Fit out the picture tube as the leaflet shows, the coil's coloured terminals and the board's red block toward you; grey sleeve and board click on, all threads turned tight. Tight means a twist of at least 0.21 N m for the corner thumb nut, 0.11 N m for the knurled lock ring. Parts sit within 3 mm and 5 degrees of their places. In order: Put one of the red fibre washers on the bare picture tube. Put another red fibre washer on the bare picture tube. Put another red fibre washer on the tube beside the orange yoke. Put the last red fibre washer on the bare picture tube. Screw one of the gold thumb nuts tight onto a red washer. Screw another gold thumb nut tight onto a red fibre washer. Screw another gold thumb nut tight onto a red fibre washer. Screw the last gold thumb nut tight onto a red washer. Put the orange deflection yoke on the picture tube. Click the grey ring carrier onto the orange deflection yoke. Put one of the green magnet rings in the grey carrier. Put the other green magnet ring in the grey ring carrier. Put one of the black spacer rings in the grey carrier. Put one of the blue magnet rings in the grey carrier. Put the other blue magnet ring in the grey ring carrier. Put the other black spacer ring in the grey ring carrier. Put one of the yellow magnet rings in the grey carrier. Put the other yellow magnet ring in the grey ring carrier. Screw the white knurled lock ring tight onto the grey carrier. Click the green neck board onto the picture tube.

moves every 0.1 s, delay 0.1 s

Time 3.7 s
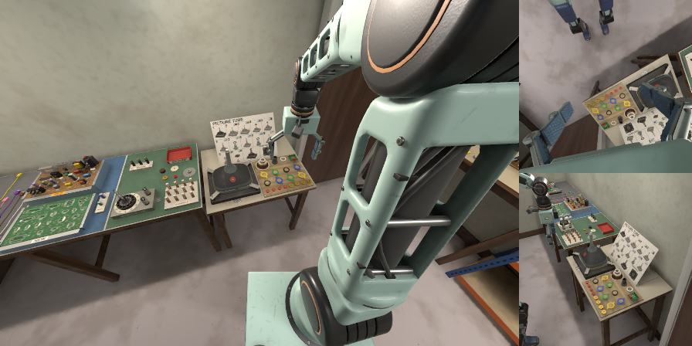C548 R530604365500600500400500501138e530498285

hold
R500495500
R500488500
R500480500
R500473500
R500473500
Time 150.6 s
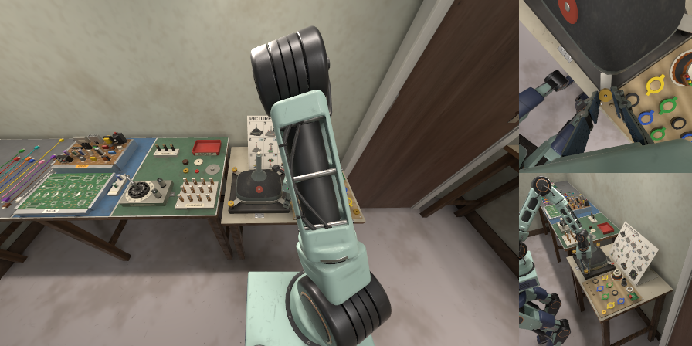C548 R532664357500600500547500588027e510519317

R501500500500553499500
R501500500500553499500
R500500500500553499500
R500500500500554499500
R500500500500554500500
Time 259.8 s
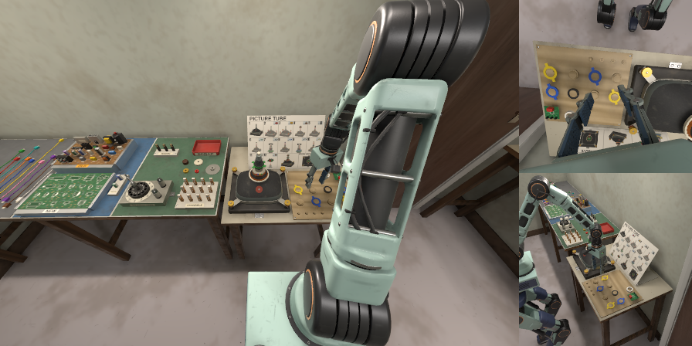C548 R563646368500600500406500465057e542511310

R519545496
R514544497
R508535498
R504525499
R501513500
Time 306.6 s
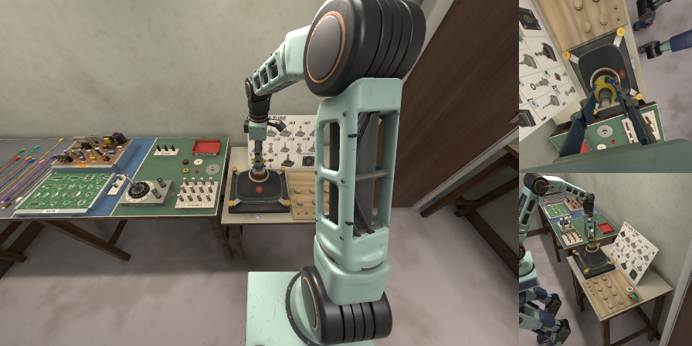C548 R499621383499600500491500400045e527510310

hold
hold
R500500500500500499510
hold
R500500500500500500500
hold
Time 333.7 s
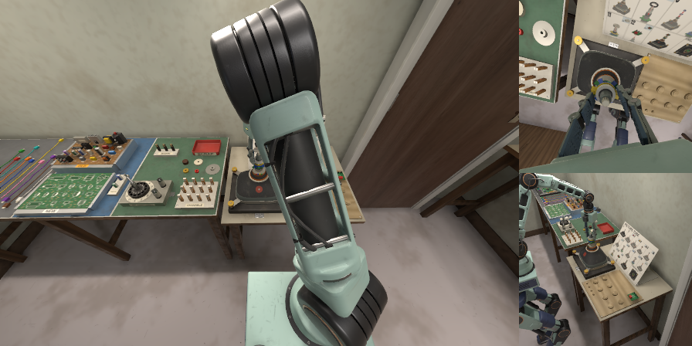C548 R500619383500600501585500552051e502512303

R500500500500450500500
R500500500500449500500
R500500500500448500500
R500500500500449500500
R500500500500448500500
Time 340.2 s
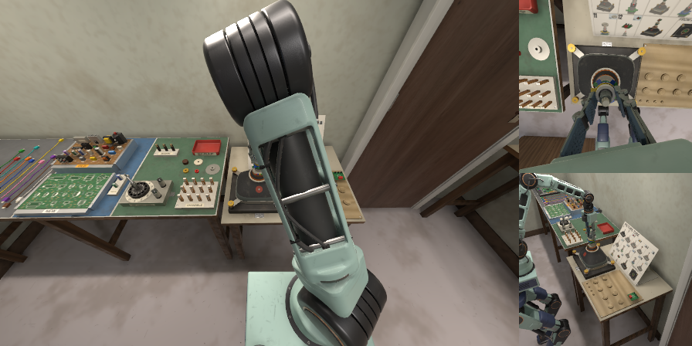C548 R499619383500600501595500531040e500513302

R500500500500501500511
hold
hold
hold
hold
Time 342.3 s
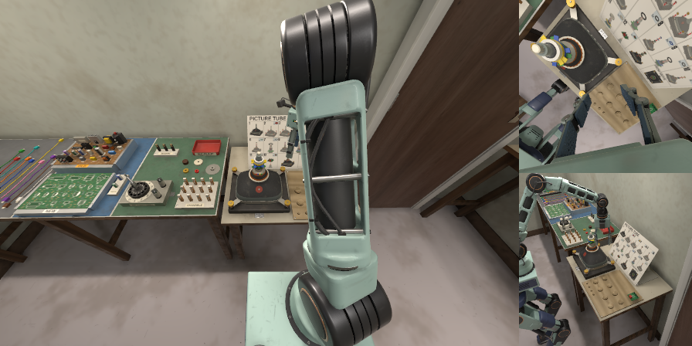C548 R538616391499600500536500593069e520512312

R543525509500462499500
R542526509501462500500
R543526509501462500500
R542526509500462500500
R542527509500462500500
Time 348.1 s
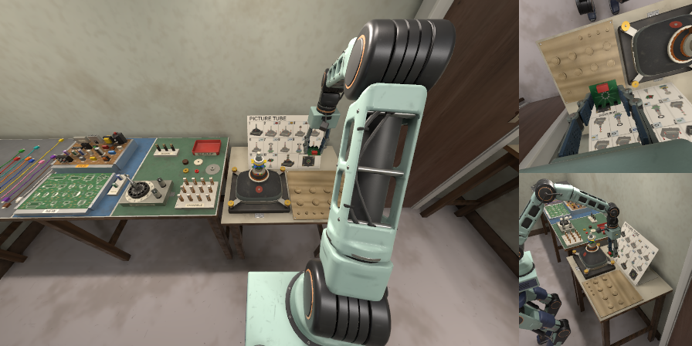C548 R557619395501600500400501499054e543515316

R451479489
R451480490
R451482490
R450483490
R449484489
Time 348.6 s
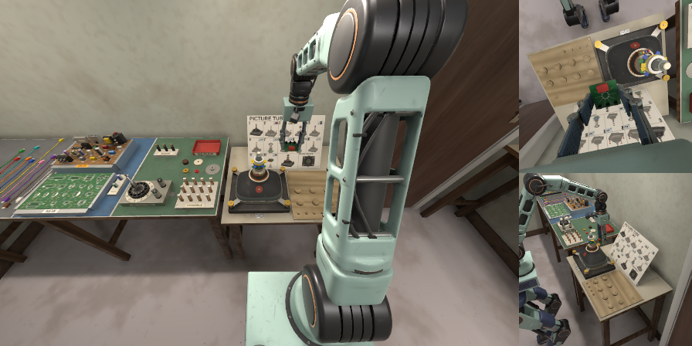C548 R530608389501600500400501499054e532508307

R449487489
R450492489
R454497490
R466504493
R479509496
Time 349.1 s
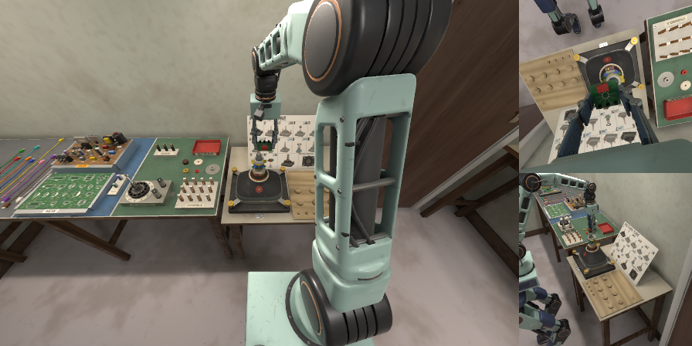C548 R503603384501600500400501499054e524506303

R491508498
hold
hold
hold
R500501501
R500502501501501500500
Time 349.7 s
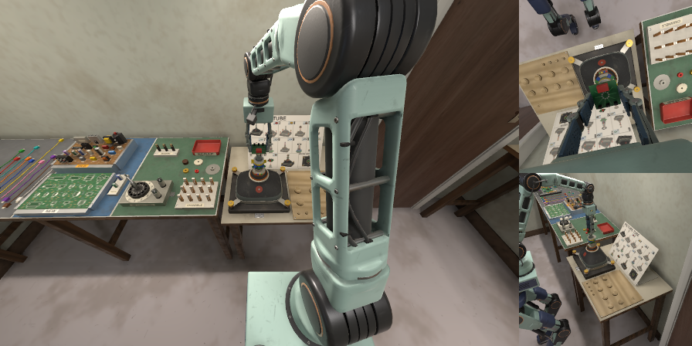C548 R499606383500600500400500499054e522507303

R500504501
R500505500
R500507500
R500508500
R500508500
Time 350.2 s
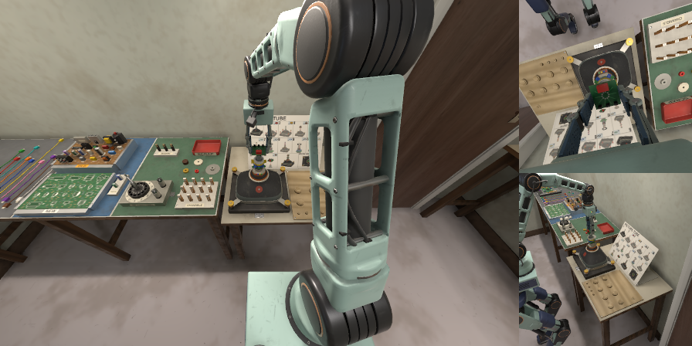C548 R499608383500600501400500500054e522507304

R500508500
R500508500
R500510500
R500512500
R500514500
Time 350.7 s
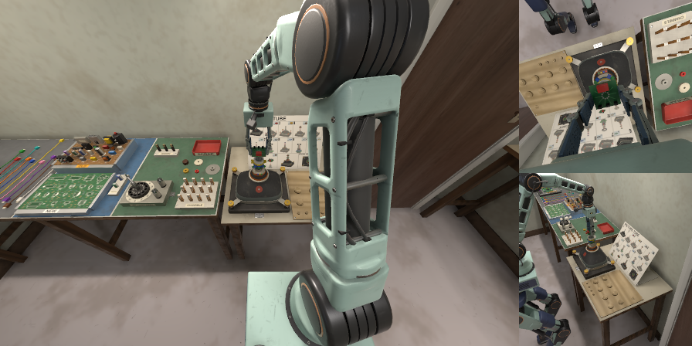C548 R499610384500600501400500500054e522507305

hold
hold
R500508500
R500503500
R500500500
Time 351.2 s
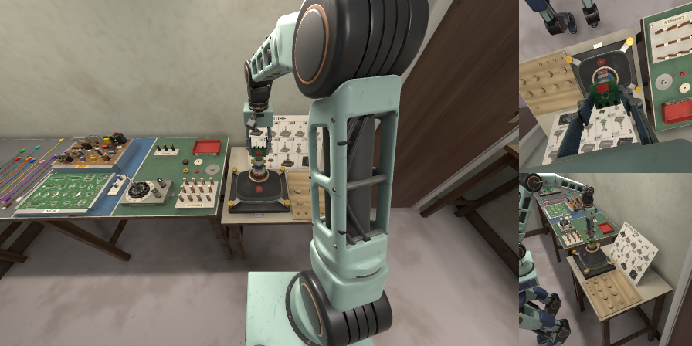C548 R499610383500600501400500500054e522507305

R500498500
hold
hold
R500498500500500500513
hold
hold
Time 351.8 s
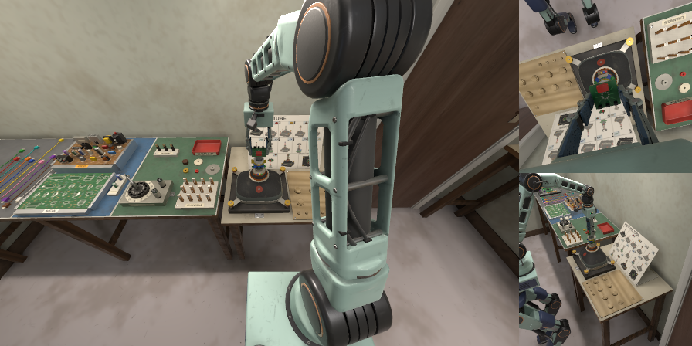C548 R499610383500600501400500500057e522507304

hold
hold
R500500500
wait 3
R500491500
R500480499
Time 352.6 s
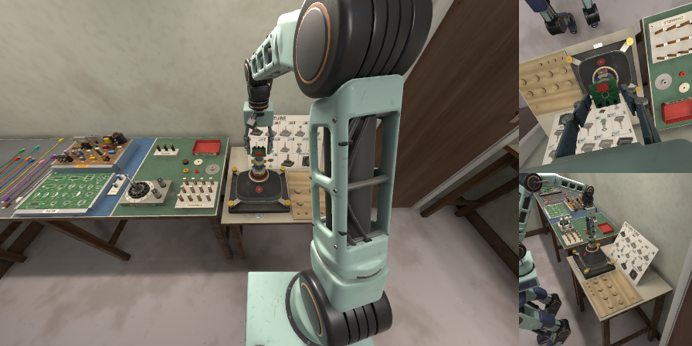C548 R499609383500600501400500500067e522507304

R500471497
R500468492
R500472481
R500479470
R501488462
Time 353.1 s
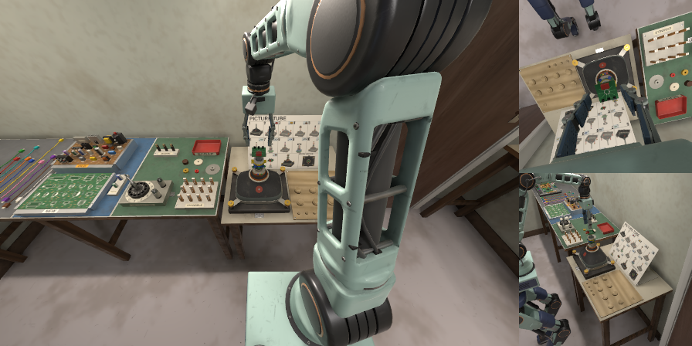C548 R499594377500600501400500500067e524503296

R501493459
R501495458
R501497460
R501498467
R500498476
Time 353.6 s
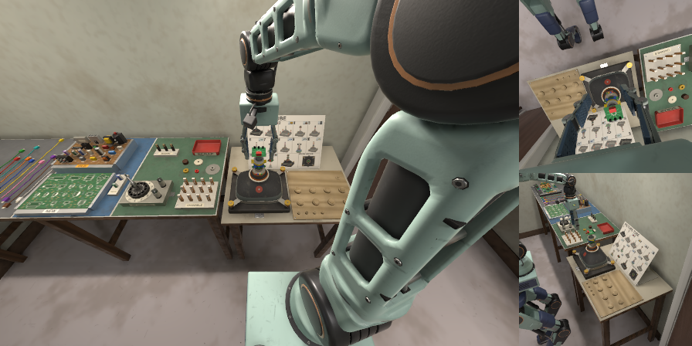C548 R500591355500600502400500500067e528496277

R500499488
R500500496
hold
hold
hold
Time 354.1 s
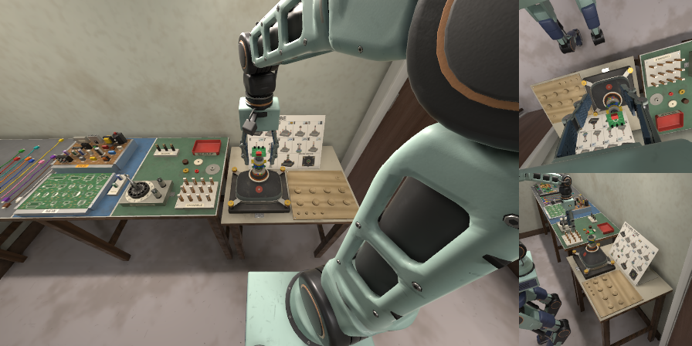C548 R500590351500600501400500500067e529495271

hold
hold
hold
hold
hold
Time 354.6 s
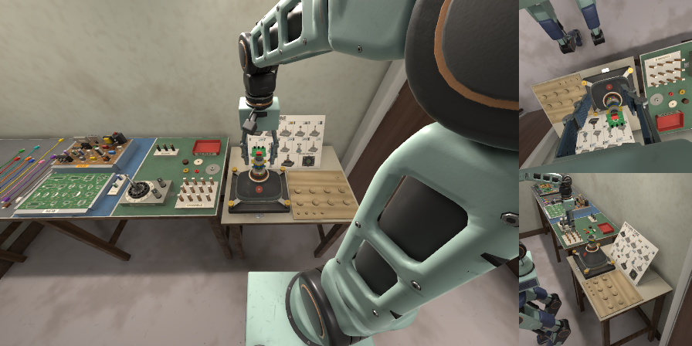C548 R500590351500600501400500500067e529495271

hold
hold
hold
hold
hold
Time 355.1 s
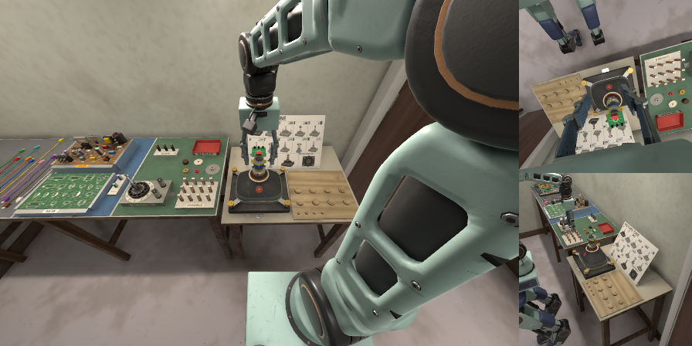C548 R500590351500600501400500500067e529495271

done
